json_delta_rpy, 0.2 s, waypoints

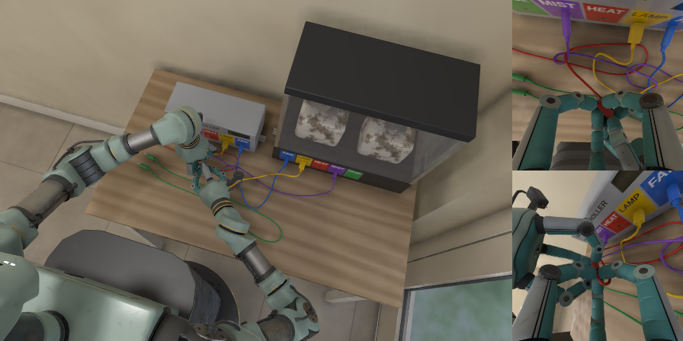R 491 -15 96, 70 65 -29, -23 -18 -96, 4, tips 0 -10 133, 9 5 134, -8 5 134. L 508 6 89, 3 -4 -100, 59 -81 5, 9, tips 0 15 132, 8 -6 132, -11 -7 131. Base. Camera 138 -257 1101, 36 8 -93, 29 -96 4

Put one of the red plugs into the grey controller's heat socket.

{"right": {"position": {"x": 0.7, "y": 0.4, "z": -0.1}, "grip": 0.00, "thumb": {"thumb_x": 0.0, "thumb_y": 10.7, "thumb_z": -7.5}, "index": {"index_x": -13.6, "index_y": -7.0, "index_z": -11.0}, "middle": {"middle_x": 11.9, "middle_y": -7.4, "middle_z": -11.1}}, "left": {"position": {"x": -0.8, "y": -0.5, "z": 0.2}, "rotation": {"roll": 0.0, "pitch": 0.0, "yaw": -0.1}, "grip": 0.00, "thumb": {"thumb_x": 0.0, "thumb_y": -8.5, "thumb_z": -5.5}, "index": {"index_x": -4.0, "index_y": 7.5, "index_z": -4.5}, "middle": {"middle_x": 3.5, "middle_y": 7.5, "middle_z": -4.5}}, "base": {"forward": 0.0, "left": -0.1, "turn_left": 0.0}}
